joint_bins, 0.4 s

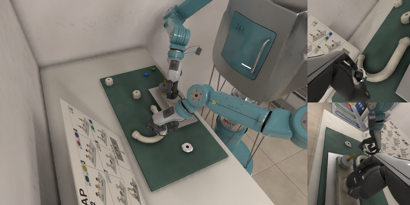R joints 37 37 -60 123 34 -68 21, 379 -63 893, 0 0 -100, 66 75 0, 42, tips 15 18 124, 24 74 125, 7 75 125. L joints 59 32 -81 98 28 -59 55, 503 86 858, 0 0 -100, -94 35 0, 22, tips 17 -21 107, 17 -72 107, 6 -45 63. Torso joints 357. Base. Camera 754 497 1480, -33 -64 -70, -90 43 3

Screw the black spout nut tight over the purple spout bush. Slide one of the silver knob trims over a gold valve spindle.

123 127 125 121 123 137 125 70 128 131 127 128 126 128 128 126 128 128 128 128 128 128 128 128 19 128 128 128 128 128 128 128 128 128 128 128 128 128
